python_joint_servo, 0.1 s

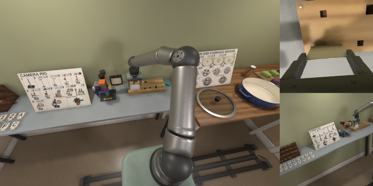R joints 23 48 46 92 -42 55 37, 612 75 109, 5 0 -100, -1 -100 0, 81. Torso joints 534. Base. Camera 9 137 722, 64 -11 -76, -17 -99 0
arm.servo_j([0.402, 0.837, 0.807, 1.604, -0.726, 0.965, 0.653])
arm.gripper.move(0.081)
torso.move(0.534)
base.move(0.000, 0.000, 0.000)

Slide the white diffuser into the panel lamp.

arm.servo_j([0.409, 0.815, 0.819, 1.599, -0.707, 0.987, 0.641])
arm.gripper.move(0.071)
